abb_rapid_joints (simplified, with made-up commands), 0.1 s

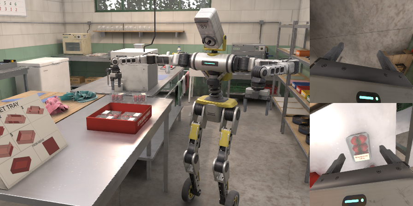R joints 106 97 -109 44 91 -87 24, 197 -759 108, 0 0 -100, -97 -25 0, 104. L joints 104 74 -104 99 -86 89 25, 420 399 152, 0 0 -100, 0 100 0, 101. Torso joints 441. Base. Camera 1910 755 586, -80 -53 -26, -55 83 0
T_ROB_R: MoveAbsJ [105.9,96.7,-108.8,44.4,90.8,-86.5,23.5], v10, fine, tool0;
T_ROB_R: g_MoveTo 103.7;
T_ROB_L: MoveAbsJ [104.0,73.7,-103.8,99.0,-86.2,89.0,24.8], v10, fine, tool0;
T_ROB_L: g_MoveTo 100.7;
Set_torso [440.6];
Set_base [0.0,0.0,0.0];

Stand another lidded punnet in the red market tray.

T_ROB_R: MoveAbsJ [105.4,97.2,-109.9,45.9,91.9,-85.2,24.7], v60, fine, tool0;
Set_base [0.1,0.0,0.0];
